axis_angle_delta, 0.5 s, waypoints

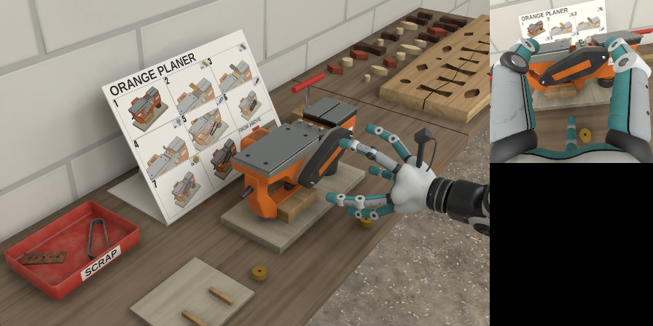R 607 -404 128, 99 0 -11, -10 -46 -88, 154, tips 0 -83 147, 82 -26 147, 50 69 147, -50 69 147, -82 -26 147. Base. Camera 237 390 698, 53 -65 -54, -78 -63 0

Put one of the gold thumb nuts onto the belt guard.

position: -1.0 -0.4 -1.1; rotation: -0.80 0.51 0.32 56.5; gripper: 12.0; thumb: 0.0 1.3 0.0; index: -1.9 0.6 0.0; middle: -1.2 -1.7 0.0; ring: 1.3 -1.7 0.0; little: 1.9 0.6 0.0
base: 0.0 0.0 0.0
